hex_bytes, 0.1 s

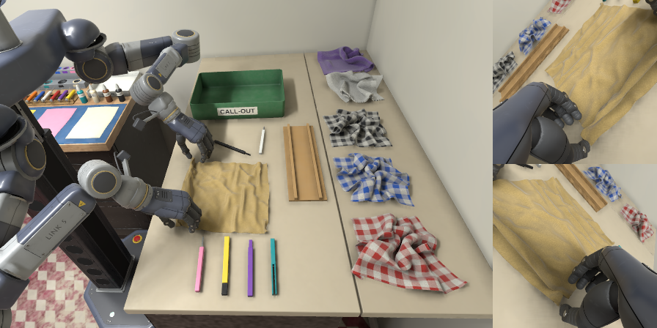R -205 615 442, 0 100 0, 97 0 24, 30, tips 15 24 124, 21 69 126, 4 69 125, -12 70 122, -27 72 110. L -194 616 678, 0 100 0, -95 0 33, 31, tips 15 -24 125, 21 -69 125, 4 -70 125, -12 -70 121, -28 -72 109. Base. Camera 641, -5 70 72, 100 7 0

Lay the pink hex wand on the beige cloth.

7887F97B27FF802849AF08008008008008008008008008008008008008008008007817F67C58007FF7CFAD9800800800800800800800800800800800800800800800800800800
